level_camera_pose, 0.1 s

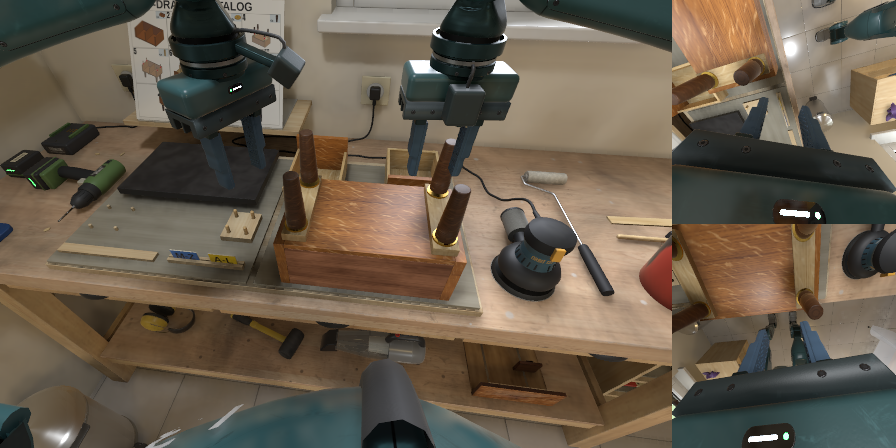R 129 236 345, 0 100 0, 100 0 -1, 44. L -121 234 335, 0 100 0, -58 0 -81, 44. Base. Head 8 45. Camera 541, 0 71 71, 100 0 0
R532559336500600500600500499044 L470558334500600500442500419044 B500500500 E500500

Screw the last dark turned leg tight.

R534559340500600500593500536044 L472558338500600500486500401044 E501500
